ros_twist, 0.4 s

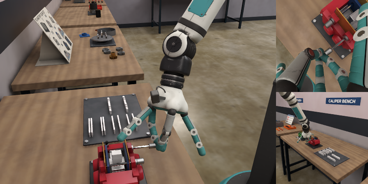R 685 -274 89, 48 9 -87, -60 -69 -40, 1, tips 0 -6 147, 104 -34 137, -2 6 144, -12 3 151, -103 -34 137. Base. Camera 1120 1 499, -70 -55 -45, -61 79 -1

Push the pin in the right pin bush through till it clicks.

twist: {linear: {x: 0.038, y: -0.035, z: -0.003}, angular: {x: 0.00, y: 0.00, z: 0.00}}
gripper: {position: 0.011}
thumb: {thumb_x: 0.000, thumb_y: 0.048, thumb_z: -0.038}
index: {index_x: 0.004, index_y: -0.003, index_z: -0.004}
middle: {middle_x: -0.023, middle_y: -0.036, middle_z: -0.032}
ring: {ring_x: 0.028, ring_y: -0.043, ring_z: -0.035}
little: {little_x: 0.000, little_y: 0.000, little_z: -0.003}
cmd_vel: {linear: {x: 0.001, y: 0.000}, angular: {z: -0.002}}
